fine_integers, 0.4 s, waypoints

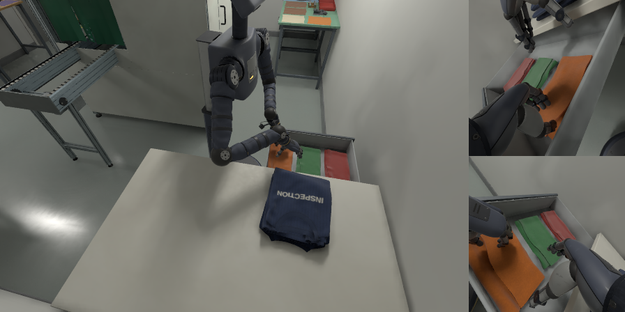R 405 -144 829, -8 -1 -100, 83 55 -7, 96, tips 15 -12 123, 21 105 124, 4 106 126, -13 107 121, -28 103 103. L 334 -11 737, 5 -2 -100, -93 37 -5, 32, tips 15 -24 125, 21 -71 125, 4 -70 126, -12 -71 122, -27 -73 109. Base. Camera 463 -1023 1767, -26 60 -75, 92 39 -1
40483,-14353,82861,-14601,-27111,711,9600,1528,-1214,12295,2090,10520,12439,417,10648,12552,-1253,10728,12132,-2765,10302,10297,33437,-1111,73684,-17458,25731,-620,3176,1524,-2376,12458,2062,-7064,12532,424,-7040,12568,-1236,-7121,12173,-2742,-7274,10904,0,0,0

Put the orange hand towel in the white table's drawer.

40477,-14356,82854,-14600,-27110,712,9600,1534,-1220,12293,2108,10512,12432,407,10562,12522,-1256,10771,12096,-2792,10414,10182,33588,-1143,71717,-17457,25727,-618,3184,1536,-2343,12464,2060,-7044,12607,425,-7033,12571,-1240,-7135,12178,-2736,-7335,10914,10,0,-4
